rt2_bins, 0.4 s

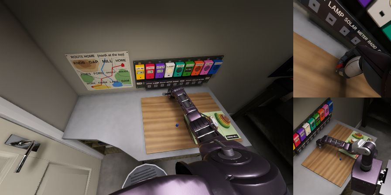R 579 -359 55, 0 0 -100, 94 -35 0, 9, tips 13 30 104, 17 52 105, 3 51 105, -10 46 102, -23 48 92. Base. Head -17 50. Camera 126 -25 680, 61 -19 -77, -29 -96 0

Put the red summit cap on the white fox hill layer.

0 63 102 151 128 128 128 255 128 128 128 128 128 128 128 128 128 128 128 128 128 128 128 128 128 128 128 128
